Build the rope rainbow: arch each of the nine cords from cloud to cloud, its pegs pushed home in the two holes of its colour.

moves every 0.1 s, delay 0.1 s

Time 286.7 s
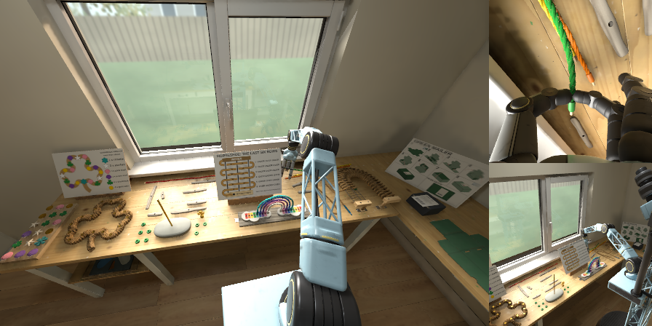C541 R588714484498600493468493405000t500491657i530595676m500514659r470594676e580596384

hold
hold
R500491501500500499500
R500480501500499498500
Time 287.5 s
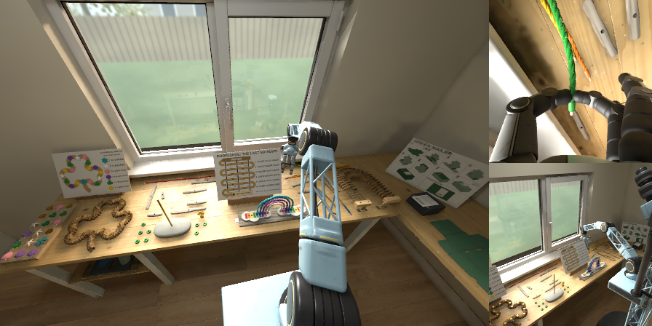C541 R588700484504600493470494405000t500491657i530595676m500514659r470594676e575589382

R501430504498495487500
R500430503498495486500
R499430502498494484500t500515490
R499430499497493482500
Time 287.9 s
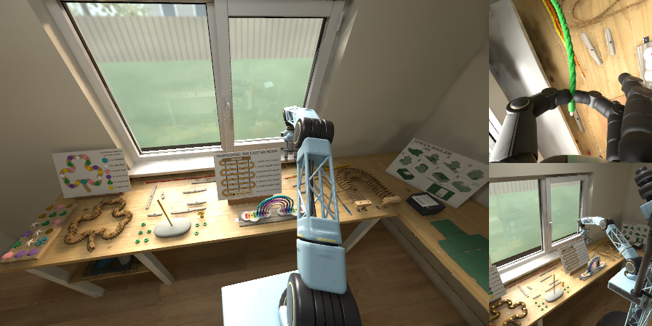C541 R589671486521597492476498403000t500490657i530595676m500514659r470594676e567578379

R497432494497493481500
R497435487498492480500
R496442478498491481500
R493451472498491484500
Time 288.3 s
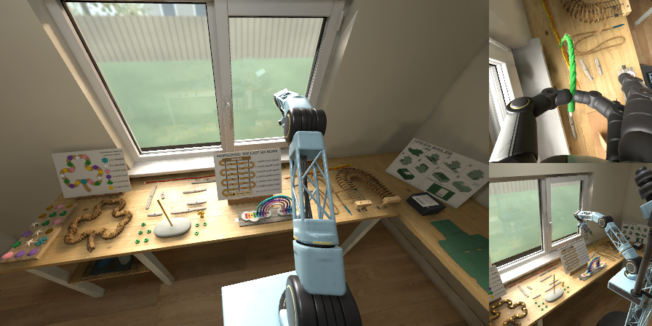C541 R589642483546588494487500401000t500490657i530595676m500514659r470594676e554566373

R492463466498491486500
R491474461499492489500
R489481458499492491500
R488488455499491492500
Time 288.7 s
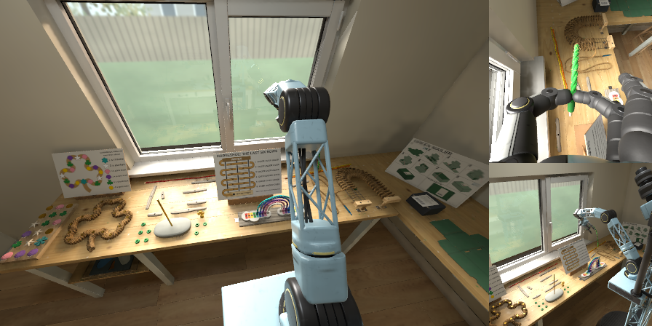C541 R586626470563578501500501400000t500490657i530595676m500514659r470594676e545546357

R485495451500491493500
R482499447500490494500
R478503445500490495500
R475508443500490496500
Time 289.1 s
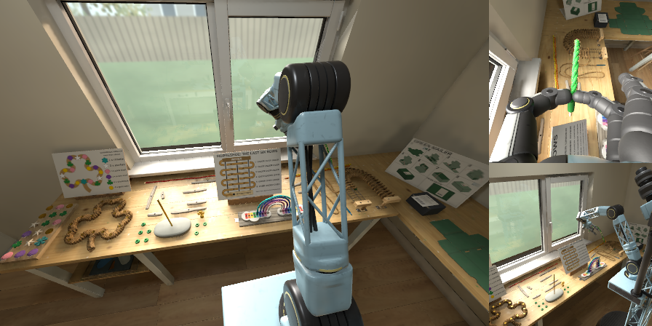C541 R580622450570570511515501401000t500490657i530595676m500513659r470594676e541529336

R472513441500489497500
R470518440499489498500
R470523443499490499500
R471527448499491499500
